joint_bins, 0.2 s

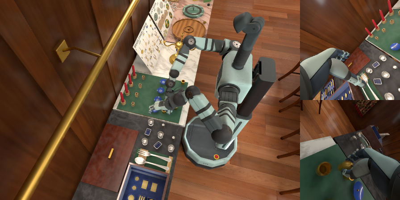R joints 104 -7 52 86 13 -17 -86, 398 164 65, 0 0 -100, -18 98 0, 24, tips 12 21 104, 20 58 106, 5 57 105, -8 34 51. L joints 170 70 47 115 83 -11 -50, 424 370 354, 0 0 -100, -100 -1 0, 81, tips 13 10 103, 18 -89 104, 3 -89 105, -11 -90 102. Torso joints 717. Base. Camera 296 947 1344, 17 -53 -83, -96 -27 -2

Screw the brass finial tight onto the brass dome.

151 139 125 132 120 81 102 29 128 128 128 128 128 128 128 128 128 128 128 127 128 128 128 128 128 128 128 255 128 128 128 128 128 128 128 128 128 128 128 128 128 128 128 128
